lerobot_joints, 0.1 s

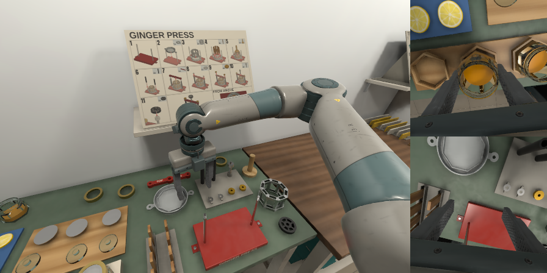R joints 102 34 -98 120 -82 84 -104, 502 -121 158, 0 0 -100, 15 -99 0, 93. L joints 93 90 -100 132 85 -85 43, 378 469 75, 0 0 -100, 1 -100 0, 68. Torso joints 709. Base. Head -20 32. Camera 139 -28 605, 79 -28 -54, -34 -94 0
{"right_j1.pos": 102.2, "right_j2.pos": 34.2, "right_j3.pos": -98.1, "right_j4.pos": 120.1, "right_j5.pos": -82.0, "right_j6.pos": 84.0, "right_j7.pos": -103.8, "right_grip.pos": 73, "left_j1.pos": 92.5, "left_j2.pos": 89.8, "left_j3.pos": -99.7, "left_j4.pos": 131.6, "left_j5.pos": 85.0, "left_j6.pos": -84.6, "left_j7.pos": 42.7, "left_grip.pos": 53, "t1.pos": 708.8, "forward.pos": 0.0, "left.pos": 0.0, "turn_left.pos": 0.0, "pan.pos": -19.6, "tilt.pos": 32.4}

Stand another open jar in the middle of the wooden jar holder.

{"right_j1.pos": 102.2, "right_j2.pos": 34.2, "right_j3.pos": -98.1, "right_j4.pos": 120.1, "right_j5.pos": -82.0, "right_j6.pos": 84.0, "right_j7.pos": -103.8, "right_grip.pos": 73, "left_j1.pos": 92.3, "left_j2.pos": 89.5, "left_j3.pos": -99.9, "left_j4.pos": 131.6, "left_j5.pos": 84.7, "left_j6.pos": -84.3, "left_j7.pos": 43.0, "left_grip.pos": 47, "t1.pos": 708.8, "forward.pos": 0.0, "left.pos": 0.0, "turn_left.pos": 0.0, "pan.pos": -19.6, "tilt.pos": 32.4}
